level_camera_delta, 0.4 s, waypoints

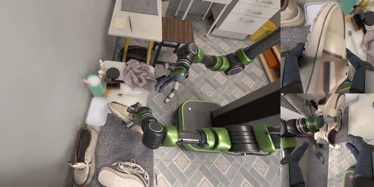R 171 540 262, -51 63 -59, -8 64 76, 100, tips 0 -59 146, 12 58 147, -12 58 147. L 20 660 187, -49 83 25, 36 -6 93, 81, tips 0 50 145, 12 -46 147, -12 -51 146. Camera 1400, 11 90 43, 99 -12 0

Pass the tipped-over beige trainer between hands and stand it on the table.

R500500500500500500501t500500500i500500500m500500500 L501475489543465483485t500473497i500522497m500526498
